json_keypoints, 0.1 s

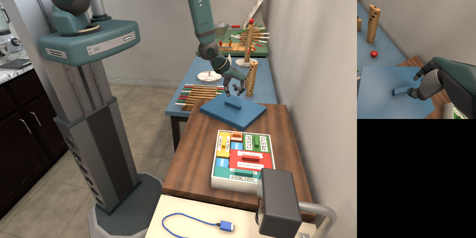R 472 352 93, -3 6 -100, 83 56 1, 15, tips 15 25 124, 16 67 125, 7 44 74. Base. Camera 746 -420 538, -49 65 -58, 83 56 -7
{"arm": {"points": [475.9, 345.4, 213.2, 457.7, 342.3, 93.4, 486.9, 361.8, 93.6], "thumb": [15.3, 25.2, 124.1], "index": [15.6, 66.9, 125.4], "middle": [6.6, 43.6, 73.6]}, "base": [0.0, 0.0, 0.000]}

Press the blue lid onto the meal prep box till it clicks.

{"arm": {"points": [464.3, 359.1, 213.1, 458.7, 340.5, 93.3, 483.8, 365.9, 93.5], "thumb": [15.3, 25.0, 125.0], "index": [15.5, 68.5, 125.3], "middle": [6.5, 44.2, 74.0]}, "base": [-0.2, 0.0, 0.000]}
